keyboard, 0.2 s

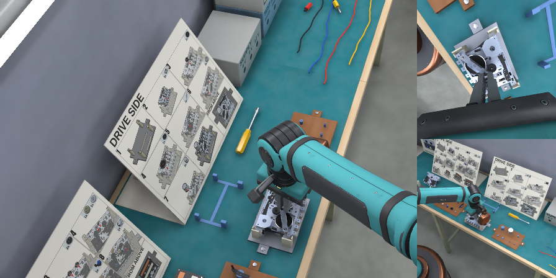R 52 1168 704, 0 100 0, -82 0 58, 6. Camera 2014, -8 79 61, 99 10 0

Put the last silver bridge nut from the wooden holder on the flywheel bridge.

> a3 w1 q23 z15
